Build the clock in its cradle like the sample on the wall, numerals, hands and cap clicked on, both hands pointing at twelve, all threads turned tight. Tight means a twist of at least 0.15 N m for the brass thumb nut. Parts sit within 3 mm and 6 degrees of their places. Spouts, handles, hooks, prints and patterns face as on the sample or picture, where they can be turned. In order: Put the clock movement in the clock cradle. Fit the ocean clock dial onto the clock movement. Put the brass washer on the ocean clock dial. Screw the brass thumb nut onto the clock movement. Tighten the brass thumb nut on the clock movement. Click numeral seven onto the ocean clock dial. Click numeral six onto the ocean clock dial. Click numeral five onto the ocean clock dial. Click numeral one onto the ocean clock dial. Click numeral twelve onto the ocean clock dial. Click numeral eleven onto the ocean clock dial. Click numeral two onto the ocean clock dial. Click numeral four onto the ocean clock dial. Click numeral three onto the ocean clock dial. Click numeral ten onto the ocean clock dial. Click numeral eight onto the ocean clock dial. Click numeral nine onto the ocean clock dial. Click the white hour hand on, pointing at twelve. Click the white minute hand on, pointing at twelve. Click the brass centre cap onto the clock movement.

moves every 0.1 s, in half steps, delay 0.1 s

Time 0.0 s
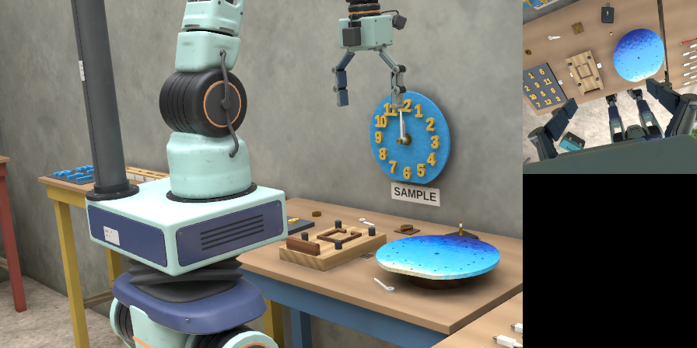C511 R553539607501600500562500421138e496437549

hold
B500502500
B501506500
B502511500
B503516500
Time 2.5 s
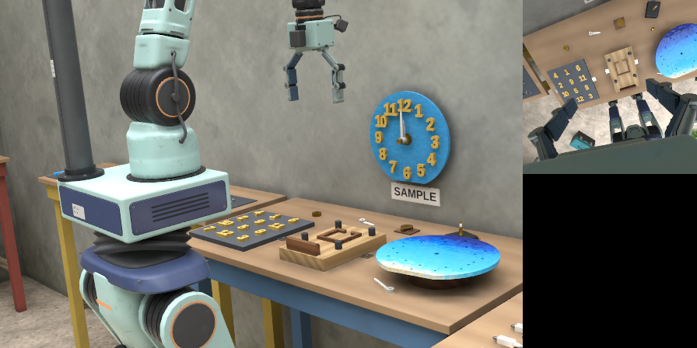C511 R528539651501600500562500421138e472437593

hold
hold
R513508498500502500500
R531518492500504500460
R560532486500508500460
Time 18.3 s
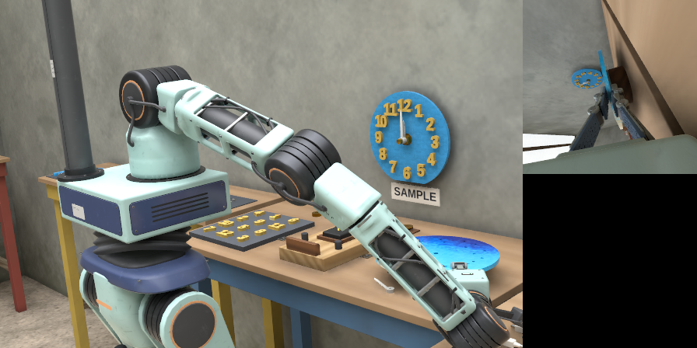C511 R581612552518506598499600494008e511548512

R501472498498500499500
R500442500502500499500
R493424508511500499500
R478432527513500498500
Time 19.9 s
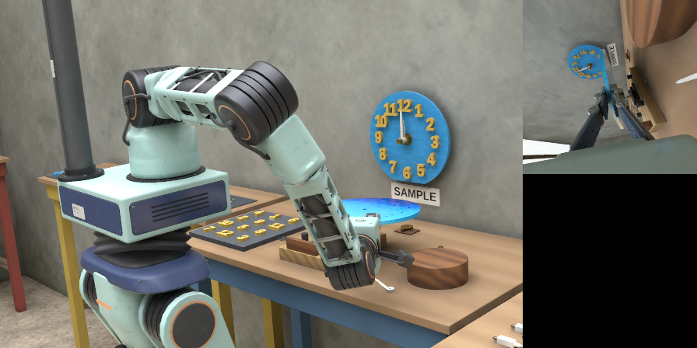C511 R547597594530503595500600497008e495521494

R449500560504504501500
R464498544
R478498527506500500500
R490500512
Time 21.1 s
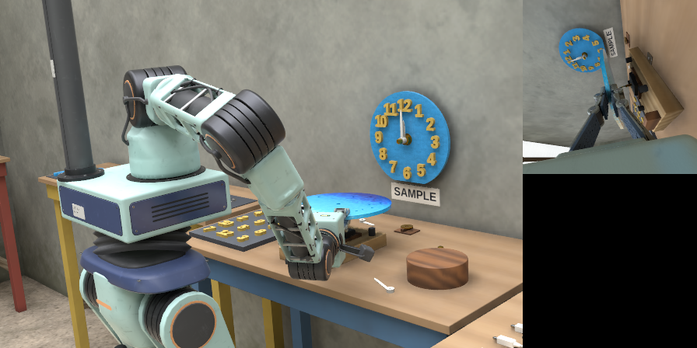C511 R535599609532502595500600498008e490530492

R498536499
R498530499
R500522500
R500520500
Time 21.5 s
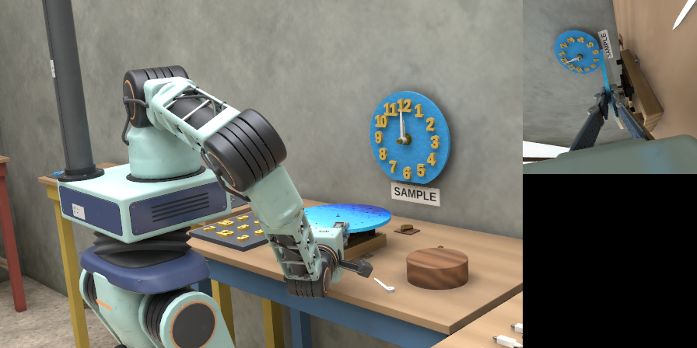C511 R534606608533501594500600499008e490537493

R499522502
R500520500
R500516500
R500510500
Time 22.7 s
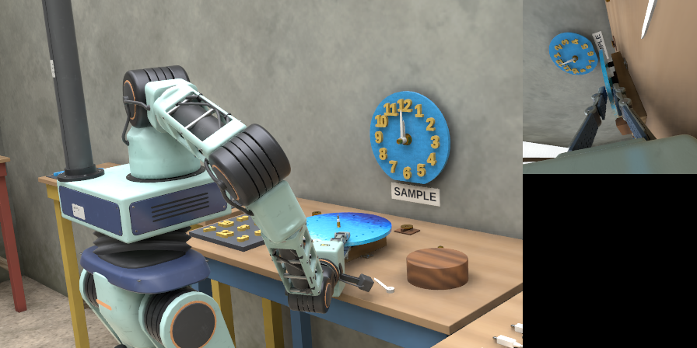C511 R535612608533501594499600499016e491542495

R491500474
R486498461
R485494452
R488470461
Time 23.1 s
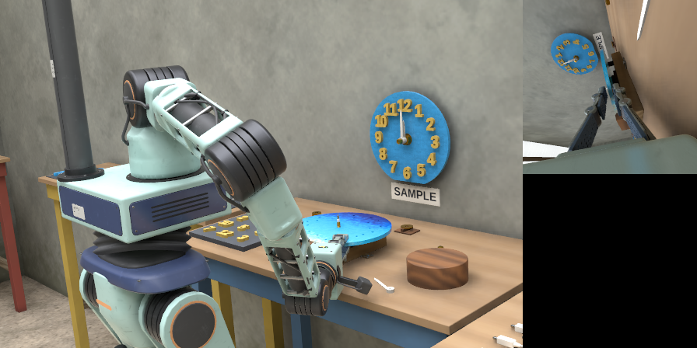C511 R533612604533501594499600499016e489539493

R495436482
R508408502490494497528
R519394520474486495500
R529408537459476492500
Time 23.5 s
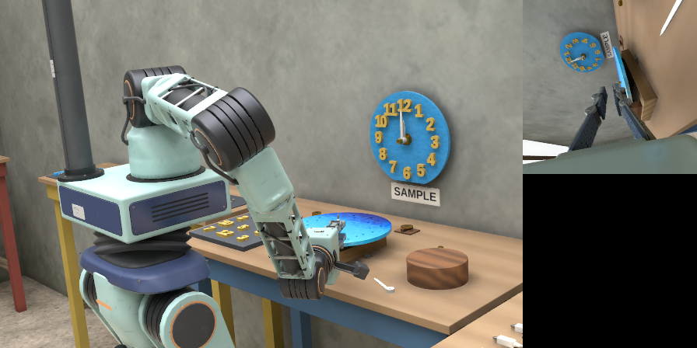C511 R532600599532504595500600496016e487524491

R537438550443468488500e558320579
R545460559434464485500e567322619
R548478566431464486500
R547488568431464486500e559354686
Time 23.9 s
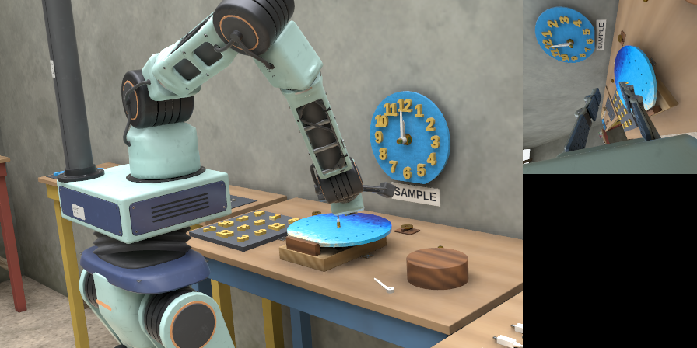C511 R540585609513541590512590458044e499484507

R544500565439468487500e537398673
R539506559448472487500e527434660
R535512558451474490500e519454656
R537514561449474489500e515470658
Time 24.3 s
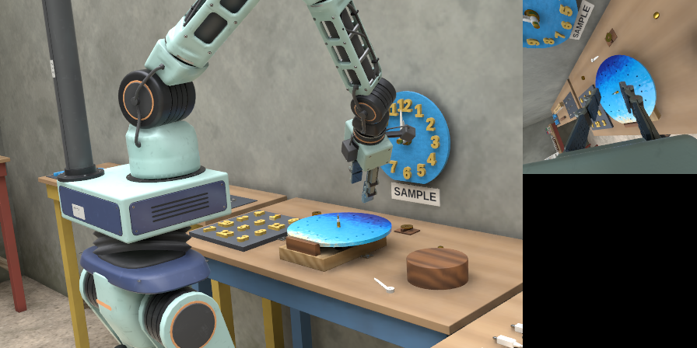C511 R549584623499577564534560428044e509460546

R534520562451476490500e510490653
R535522560451476488500e508508646
R546528572448474487500e517534649
R559536584445474488500e523566657
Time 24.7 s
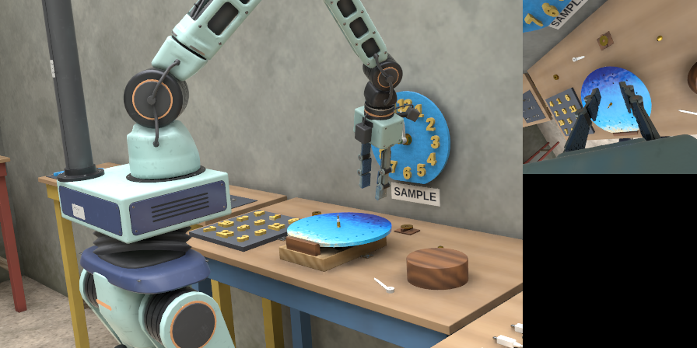C511 R558587636496595531553528420044e513458578

R569548585457480490500e531592638
R575558580477490493500
R562568558492496498500
R540574534
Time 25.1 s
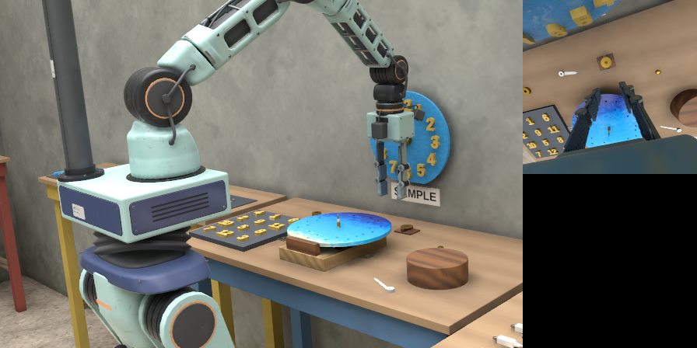C511 R573596654500600501565501424044e520476606

R518562516
R503544503
R499528498
R499514498
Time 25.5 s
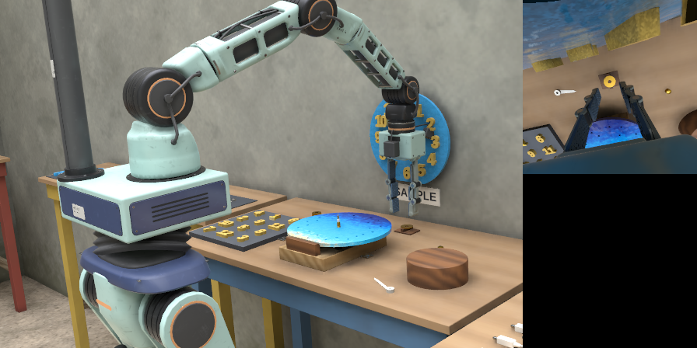C511 R579607660500600500566500425044e524490612

R499506498
hold
hold
hold
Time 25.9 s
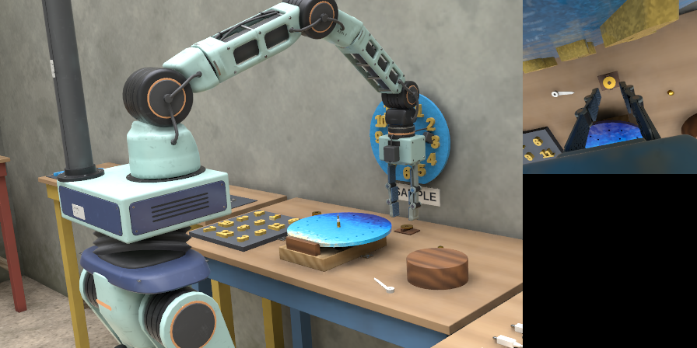C511 R579610659500600501566501425044e525490612

R505506504
R510514507
R510524507498500499500
R505528504
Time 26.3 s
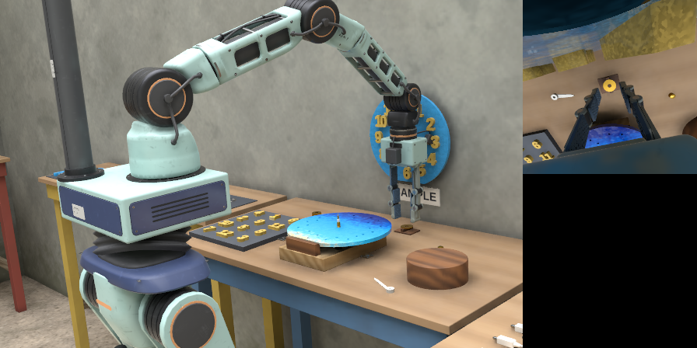C511 R580612660500600500566501425044e525493613

R501524502
R499516502
hold
R500502500
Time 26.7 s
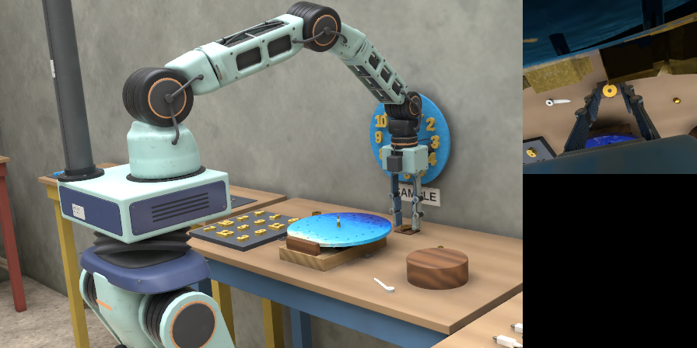C511 R581617661500600500566500425044e526497614

R500502500500500500479
hold
hold
hold
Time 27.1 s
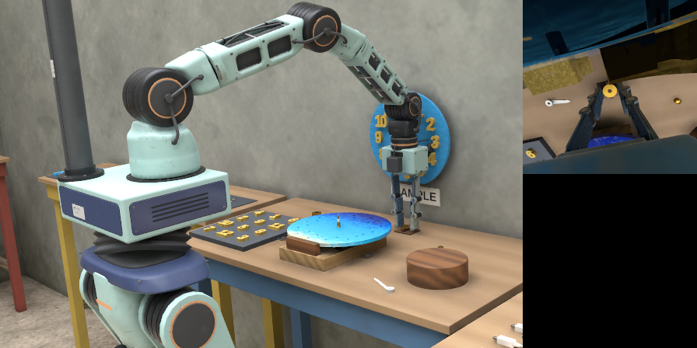C511 R581617661500600500566500425030e526497614

hold
hold
R500498500500500500492
hold
R500500500
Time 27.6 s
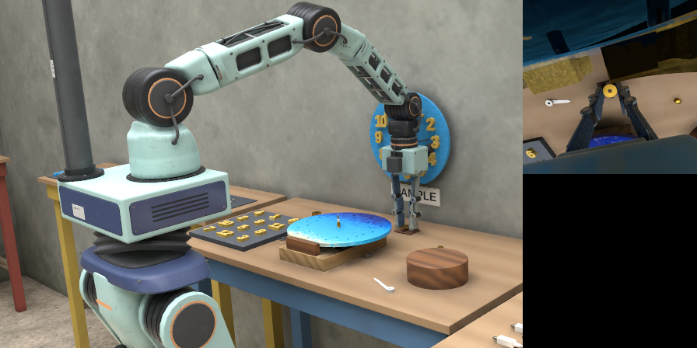C511 R581617661500600500566500425029e526497614

hold
hold
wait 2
R500482500
R500458500
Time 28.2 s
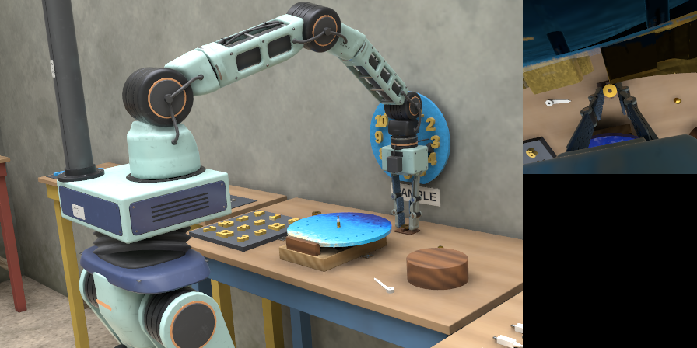C511 R581617661500600500566500425029e526497614

R499420498
R491398495
R464398481
R434420462
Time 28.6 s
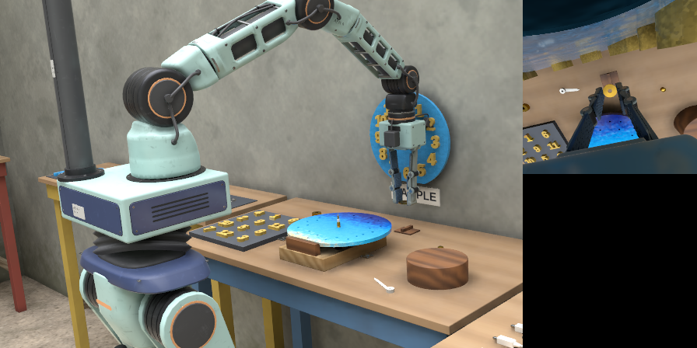C511 R579599660501600500566500425029e523486612

R409454449
R392484442
R385502437
R387506438
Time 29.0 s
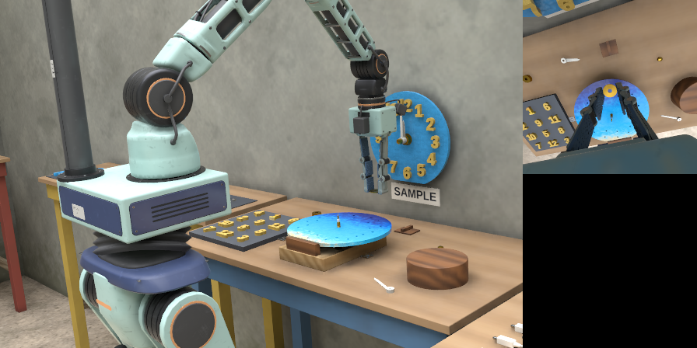C511 R558590649501600500566500425029e511464604

R401510446
R419516456
R450524473
R480526490
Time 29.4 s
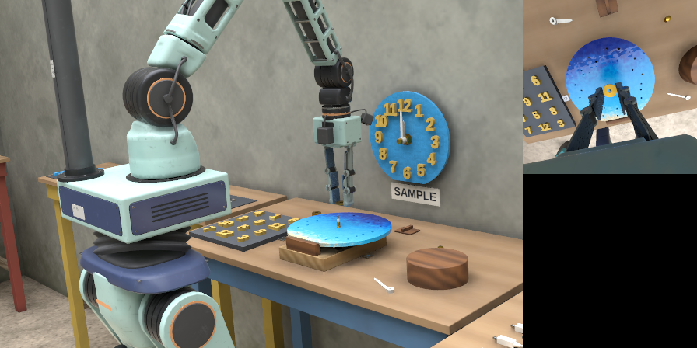C511 R538593638501600500566500425029e502454600

R496520499
R500510500
hold
hold
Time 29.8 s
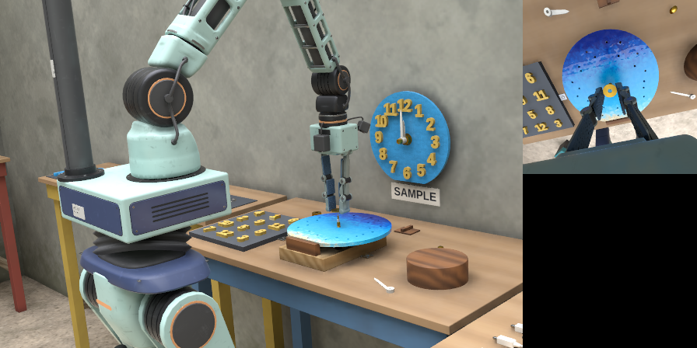C511 R536597637500600500566500425029e503455602

hold
R501506498
R501514498
R501520498501500498500
R500520500e512510503
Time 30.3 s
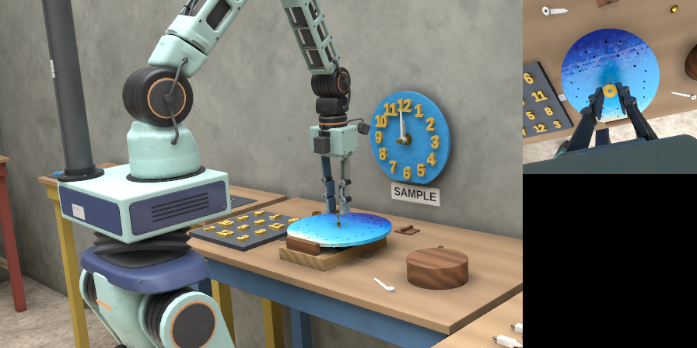C511 R536598637500600500566500425029e503456602

R500518500
R502518501
R500516500
R500512500
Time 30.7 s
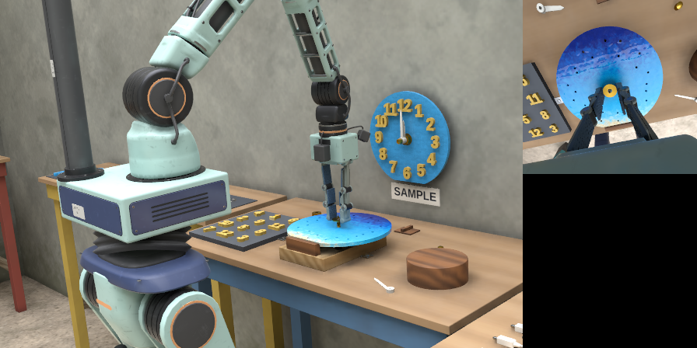C511 R536603637501600500566500425029e506458603

R500514500
R500516500
hold
R500500500
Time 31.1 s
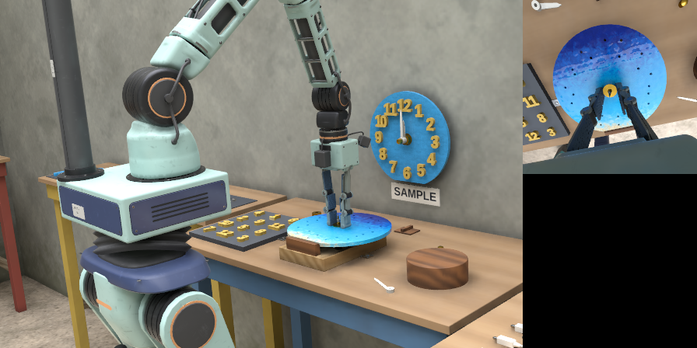C511 R537606637501600500566500425029e507460605

hold
hold
R500500500500500500510
R500500500500500500509
hold
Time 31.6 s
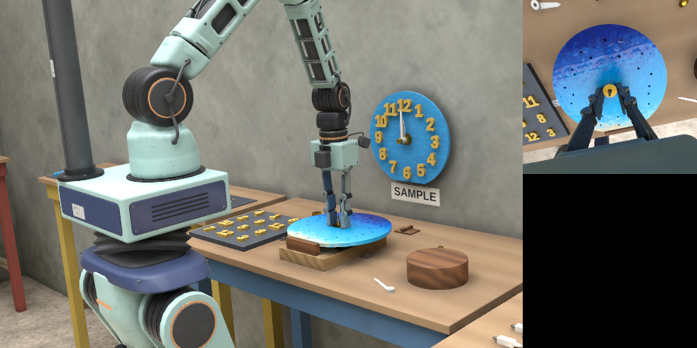C511 R537606637501600500566500425029e507460604

hold
R500490500
R499474502
R499452512500492500500
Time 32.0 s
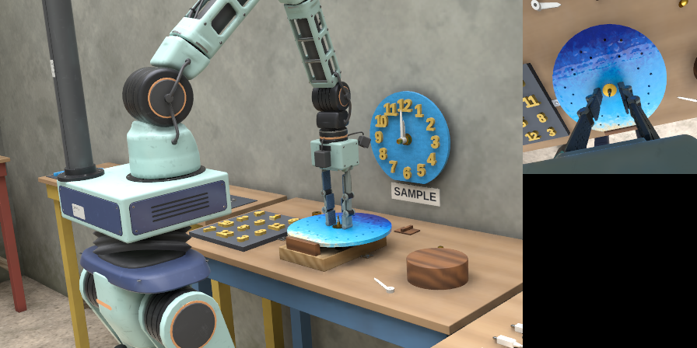C511 R537605637501600500566500425038e507459604

R498432529500478500500
R496438557500454500503
R490466591499428502500
R489490618499410502500
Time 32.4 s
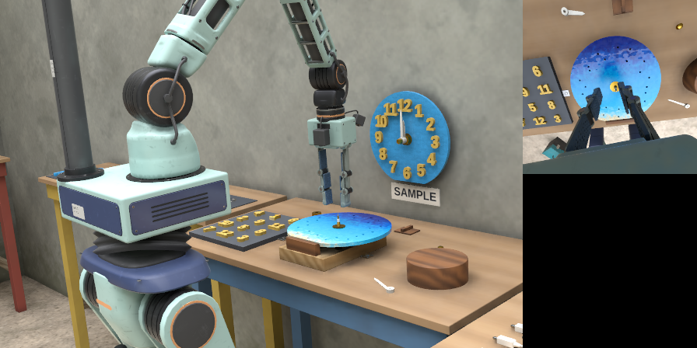C511 R536592644501600501578499438038e502454601

R486500627500402500500
R487500625500400500500
R486500627502400501500
R486502627502400501500
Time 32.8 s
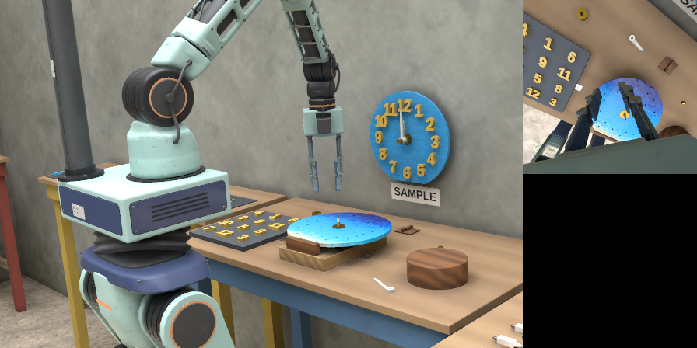C511 R534591670500600499600500505041e507464610

R488502619502406501500
R489502611502420501500
R491502602502444499500
R492516585502470499500
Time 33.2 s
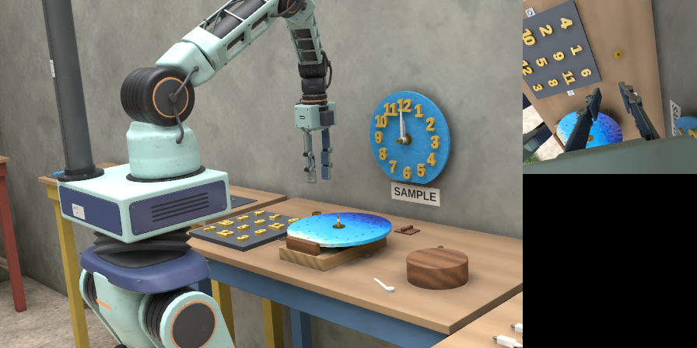C511 R531591697499600499573501568041e511480624

R492542564502488499500
R497570541
R500584521
R502574507
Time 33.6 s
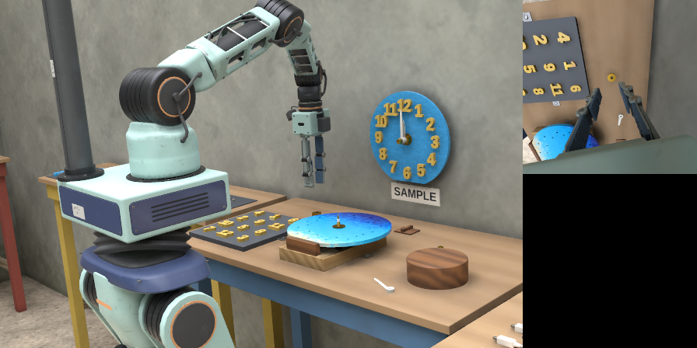C511 R530600711500600499562501578041e509494635

R500552500
R500526500
R501512498
R500506500
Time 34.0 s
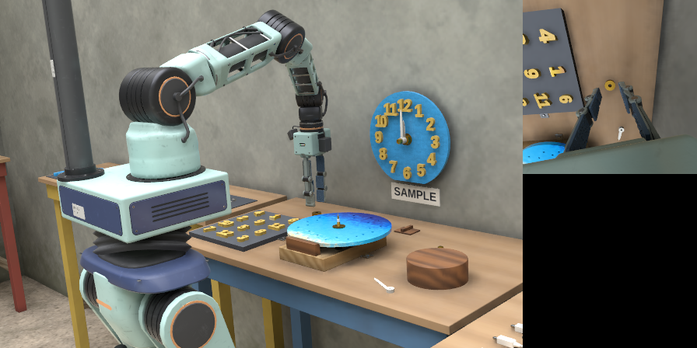C511 R530611712500600500563500578041e509501638

hold
hold
hold
R500516500
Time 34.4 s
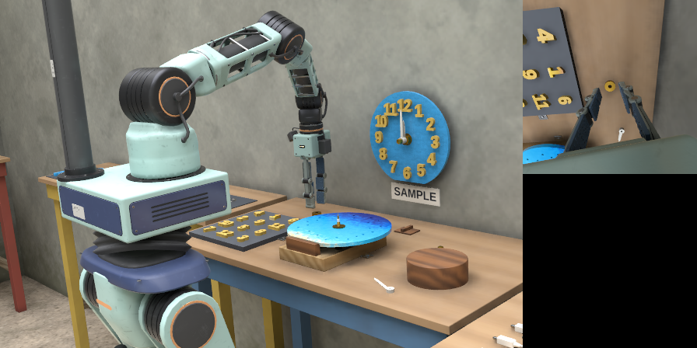C511 R530612712500600500563500578041e509502638

R499532502
R499534502
R499524502
R500512500
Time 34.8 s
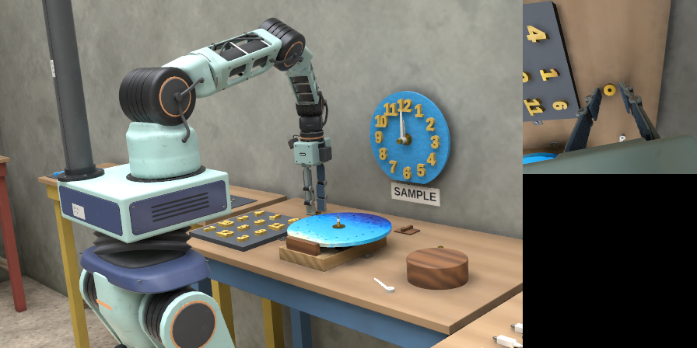C511 R530618713500600500563500578041e509505639

R500506500
hold
R500500500500500500460
hold
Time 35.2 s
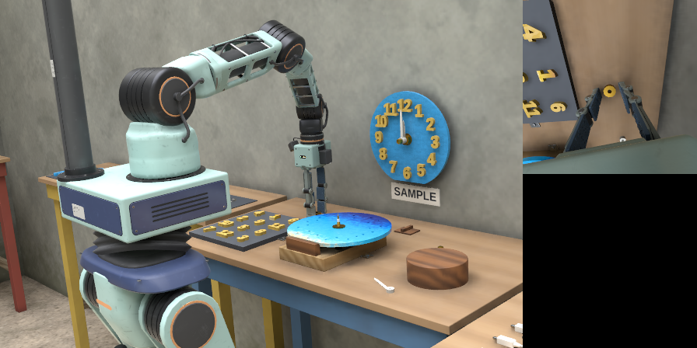C511 R530619713500600500563500578041e509507639

hold
hold
hold
hold
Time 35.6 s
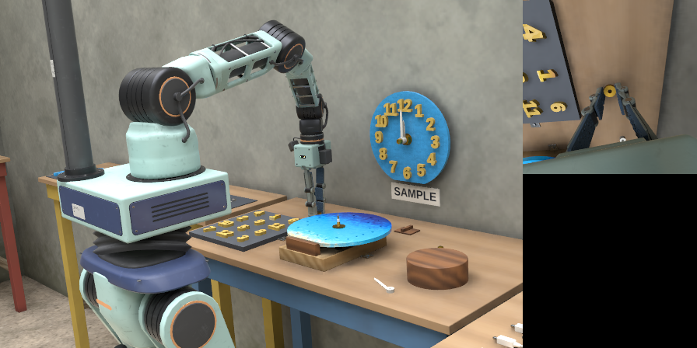C511 R530619713500600500563500578025e509507639

hold
hold
R500482500e506492493
R500460500
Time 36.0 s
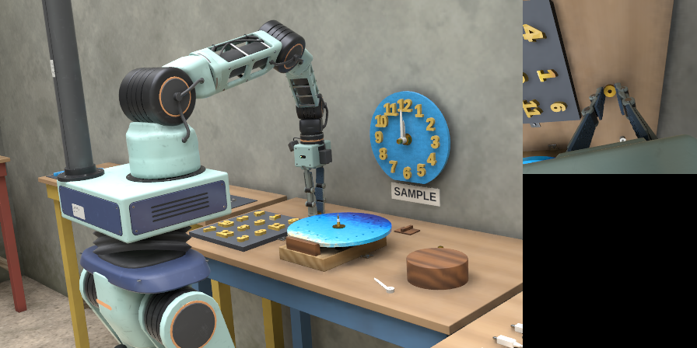C511 R530619713500600500563500578025e509507639

R502428501
R501402498
R501390490
R501402475
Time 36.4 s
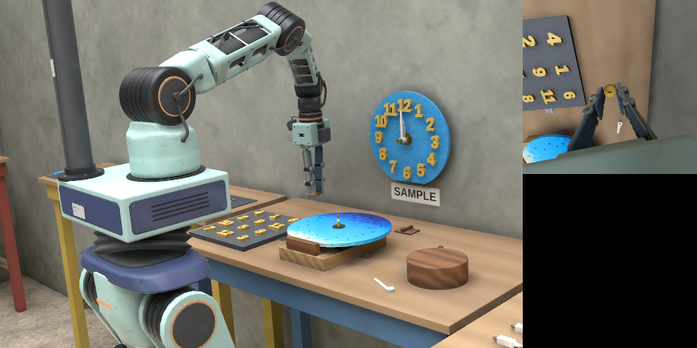C511 R530601712500600500563499578025e509497636

R506436452499498502500
R508470429499490502500
R509494411499468502500
R510500401500446500500
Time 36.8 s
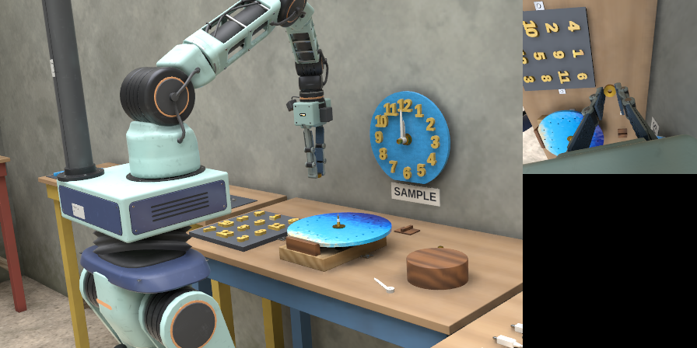C511 R531590700500600501557499582025e511482626

R511502399500434500500e532466418
R511502399498428501500
R510502401498430501500
R510500401500428500500
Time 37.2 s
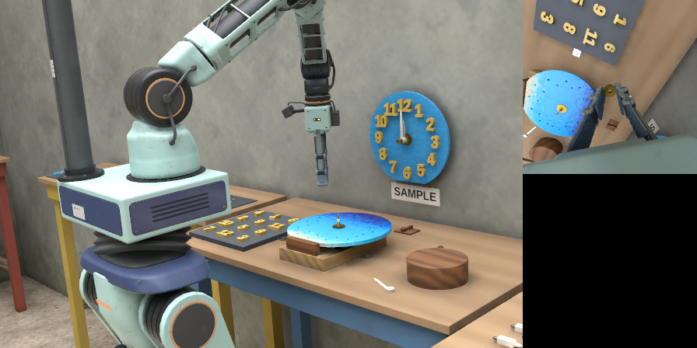C511 R533590678500600500510500599025e517473608

R509500403500428500500
R511502399499426502500
R510502401499428502500
R511504403500430500500
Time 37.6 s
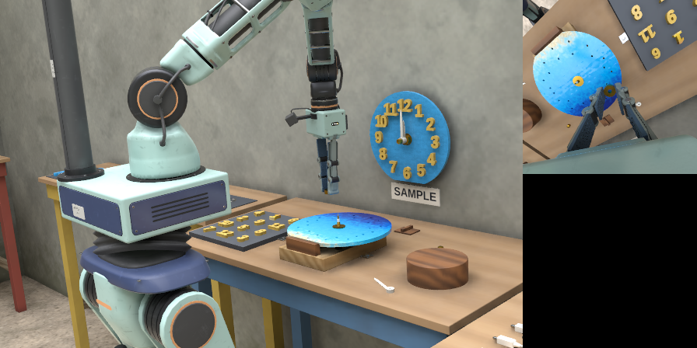C511 R535591656500600501457499590025e520468590

R510508415498438499500
R507512433498450499500
R503518459498470499500
R501522482500488500500
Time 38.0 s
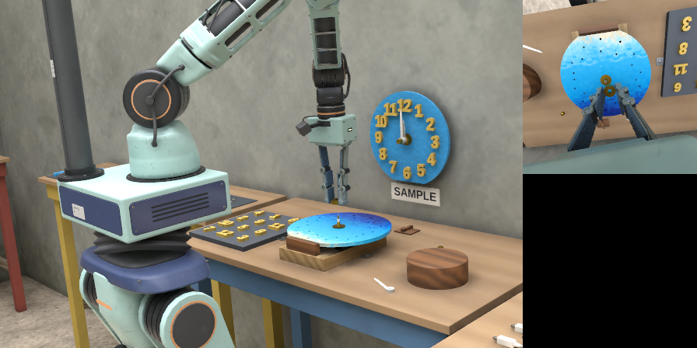C511 R536593639501600500423500564025e521467574

R501516496500496500500
R501508498
R500502500
hold
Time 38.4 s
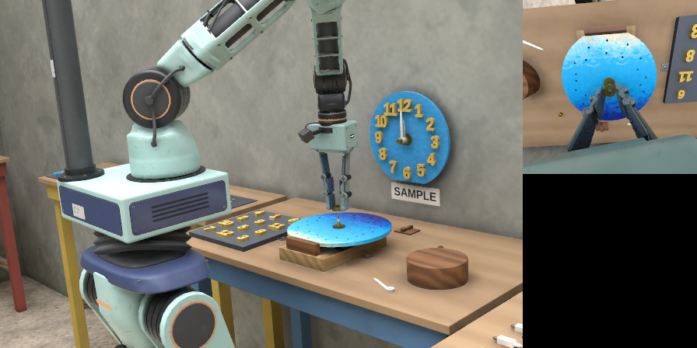C511 R536596637501600500421500562025e522468573

hold
hold
R501508498
R501516498e510514501
R502520499
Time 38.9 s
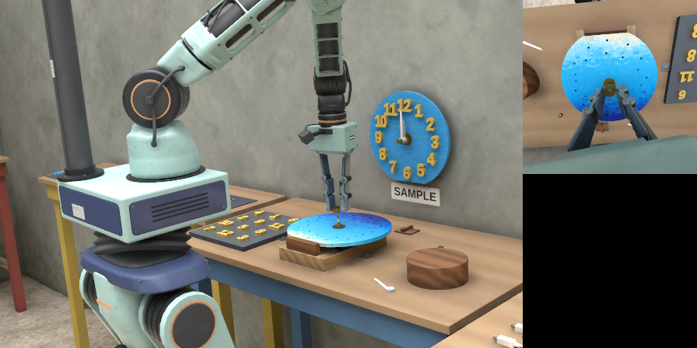C511 R536597637501600500421500562025e522468573

R502518499498500499500
R500518500
R498520499
R500516500
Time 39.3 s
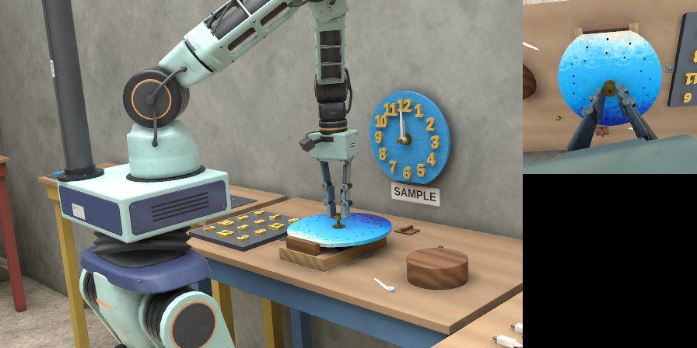C511 R537601637501600499421501562025e524471575

R500512500
R500510500
R500510500
hold
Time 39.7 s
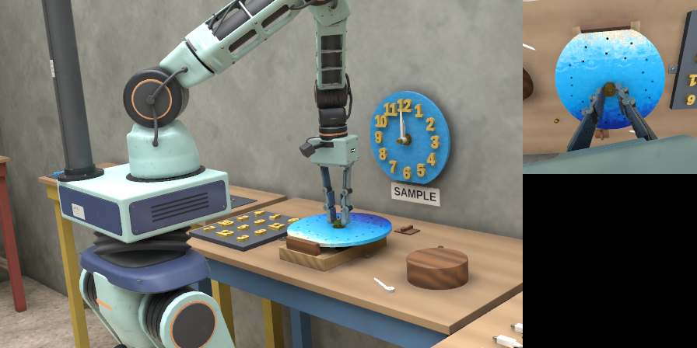C511 R537604637501600500421501562024e525473576

R502498501
hold
hold
R502500501500548500504
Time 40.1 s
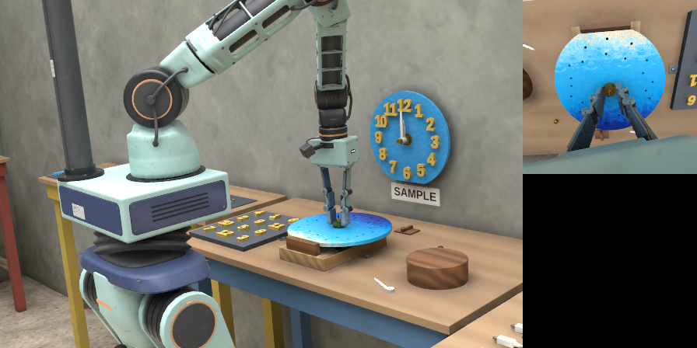C511 R537604637501600500421501562024e526473576

R502502501500596500500
R502502499500612500500
R502502499501616498500
R501502498498614499500e478478533
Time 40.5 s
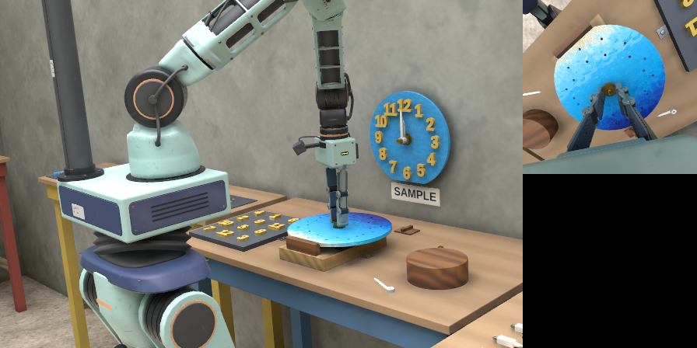C511 R537604637500600500477500597024e523470580

R501502498498618499500
R501502498498616499504
R501502498498616499500
R501502498498614499500
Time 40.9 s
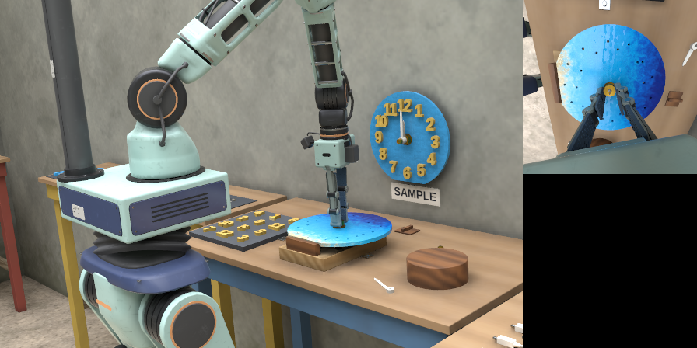C511 R537604637500600500560500580023e518465588

R501502498498614499500
R501502498498616499500
R501502498498616499500
R501502498498612499500
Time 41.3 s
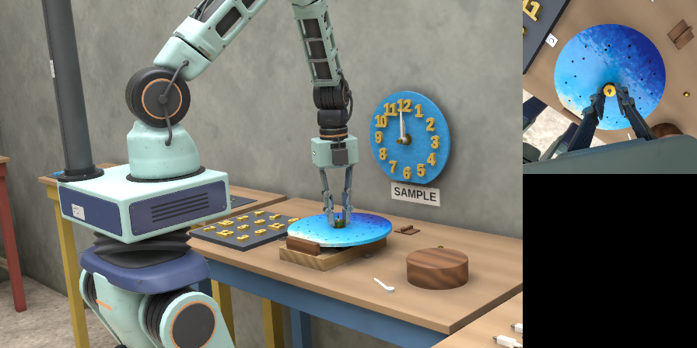C511 R537604637500600500600500506023e512461596

R501502498498614499500
R501502498498614499500
R502502499498612499500
R502502499498614499500e480498532
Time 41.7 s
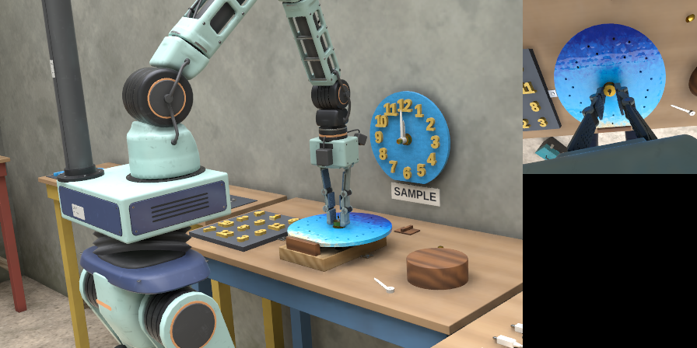C511 R536604637500600500570500428023e506459604

R502502499498616499500
R502502499498616499500
R503502497499616498500
R503502497499614498500
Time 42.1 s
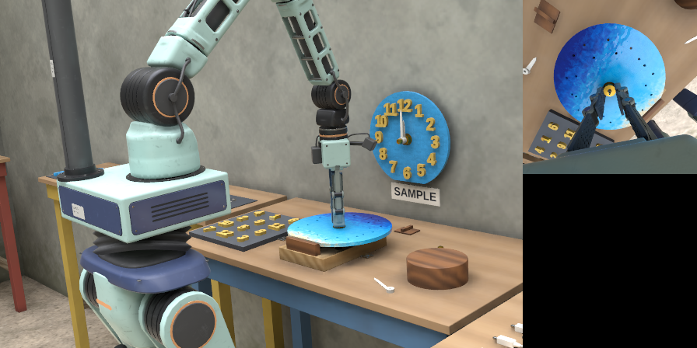C511 R536604637500600500489500401023e502459610

R503502497498612499500
R503502497498612499500
R503502497499614498500
R503502497499614498500
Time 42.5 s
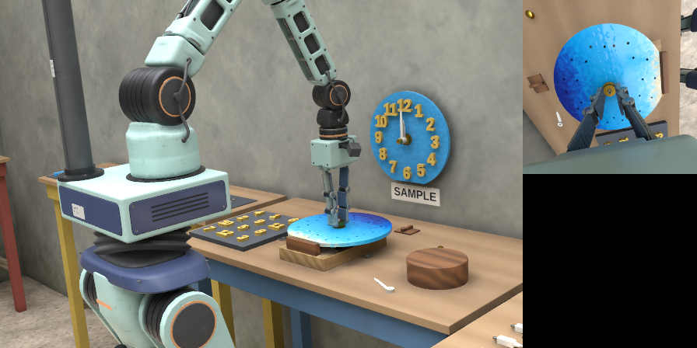C511 R536604637500600501418500442023e496459618

R503502497498616499500
R503502497498616499500
R501502496498616499500
R501500496498616499500e471514535
